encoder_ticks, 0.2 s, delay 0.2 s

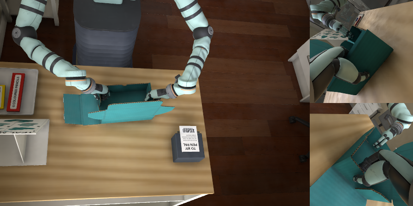R joints 57 31 -43 86 100 -83 -25, 515 -32 52, 10 0 -99, -8 100 -1, 5, tips 12 30 105, 18 46 105, 6 48 105. L joints 40 47 -29 85 118 -77 -52, 522 191 27, 14 -20 -97, -2 98 -20, 5, tips 13 -30 104, 17 -48 105, 3 -48 104. Torso joints 208. Base. Camera 1066 -64 1221, -40 21 -89, 7 98 19
2692,2400,1563,3026,3184,1098,1767,5,12,30,105,18,46,105,6,48,105,2499,2583,1718,3010,3394,1175,1455,5,13,-30,104,17,-48,105,3,-48,104,208,0,0,2048

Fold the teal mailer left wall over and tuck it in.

2695,2400,1563,3026,3186,1097,1769,24,12,22,105,18,58,105,4,57,105,2499,2583,1718,3010,3394,1175,1455,0,14,-39,101,17,-43,103,3,-45,103,208,0,0,2048
